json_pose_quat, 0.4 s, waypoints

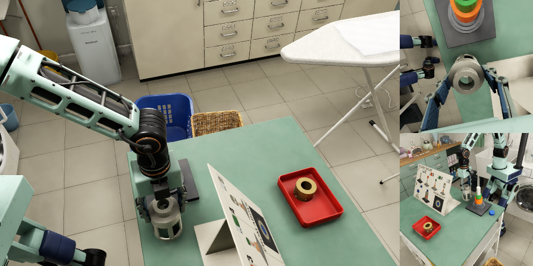R 476 77 956, 0 1 -100, 95 32 0, 75. Camera 588 -320 1652, -3 69 -73, 100 2 -2
{"arm": {"position": [0.476, 0.077, 0.956], "rotation": [0.003, -0.582, -0.813, -0.001], "gripper": 0.075}}

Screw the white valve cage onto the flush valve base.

{"arm": {"position": [0.475, 0.094, 1.090], "rotation": [0.001, -0.390, -0.921, -0.002], "gripper": 0.062}}
